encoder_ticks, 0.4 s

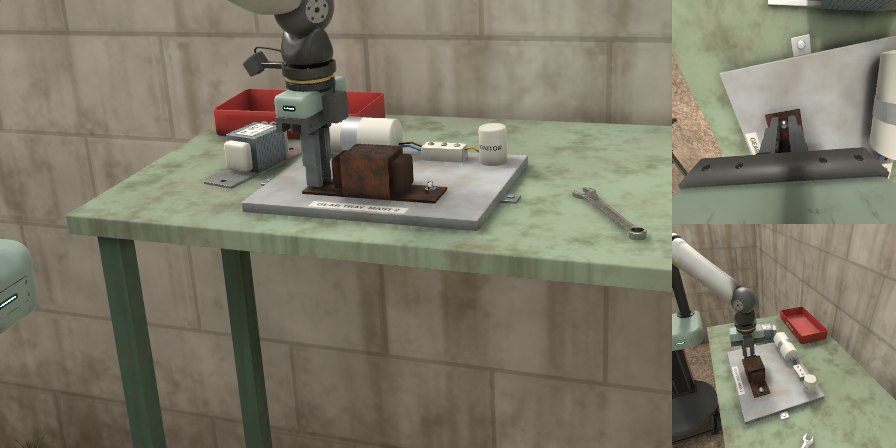R joints -26 37 22 88 -15 58 58, 472 377 914, 0 0 -100, 10 99 0, 12. Torso joints 466. Camera 1071 -877 1388, -39 84 -37, 92 39 -8
1750,2472,2297,3047,1872,2707,2709,12,466

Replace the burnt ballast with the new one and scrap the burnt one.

1833,2497,2425,3049,1778,2726,2174,0,466
